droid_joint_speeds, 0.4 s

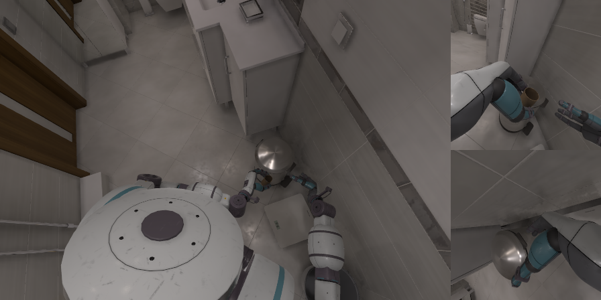R joints 32 35 -20 93 63 -35 88, 657 -208 433, 33 91 -24, 48 -38 -79, 119, tips 21 -14 152, 30 130 154, 6 130 155. L joints 50 30 -75 114 -39 -72 144, 545 -59 505, 52 -57 -64, -76 -65 -4, 36, tips 21 -24 153, 30 -80 155, 6 -82 155. Torso joints 287. Camera 237 -117 1679, 28 27 -92, 47 -88 -11

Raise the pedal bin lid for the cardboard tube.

[0.06, -0.09, -0.06, -0.19, 0.05, 0.07, -0.14, 0.00, 0.000, 0.000, 0.000, 0.000, 0.000, 0.000, 0.000, 0.000, 0.000, 0.00, 0.00, 0.00, 0.00, 0.00, 0.00, 0.00, 0.82, 0.000, 0.000, 0.000, 0.000, 0.000, 0.000, 0.000, 0.000, 0.000, 0.000]
